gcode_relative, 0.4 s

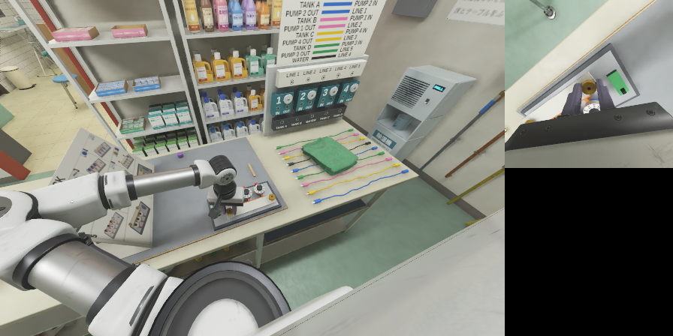R 563 -60 66, 0 0 -100, 40 92 0, 27. Base. Camera 244 -29 629, 64 -24 -73, -36 -93 0

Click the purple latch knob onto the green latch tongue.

G91 G1 X3.3 Y1.0 Z6.5 A0.2 B-0.1 C0.2 S37.7
